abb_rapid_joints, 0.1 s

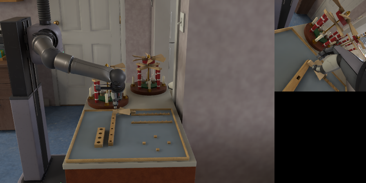R joints 82 72 83 66 132 84 78, 441 -374 67, -4 3 -100, 0 100 3, 24, tips 12 21 105, 20 57 105, 6 58 105, -8 34 55. Torso joints 766. Base. Camera 508 -1607 598, 3 94 -35, 100 -3 -1
MoveAbsJ [82.1,72.1,83.0,66.4,131.9,84.4,77.7], vmax, fine, tool0;
g_MoveTo 24.4;
Set_thumb [12.0,20.5,104.7];
Set_index [19.8,57.3,105.5];
Set_middle [5.5,57.9,105.1];
Set_ring [-8.2,34.0,55.5];
Set_torso [766.5];
Set_base [0.0,0.0,0.0];

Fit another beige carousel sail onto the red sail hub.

MoveAbsJ [79.4,70.4,82.1,63.9,133.6,82.3,75.2], vmax, fine, tool0;
g_MoveTo 24.5;
Set_thumb [12.2,20.5,104.6];
Set_index [19.7,56.7,105.5];
Set_ring [-8.2,34.0,55.6];
Set_base [0.0,-0.1,0.0];
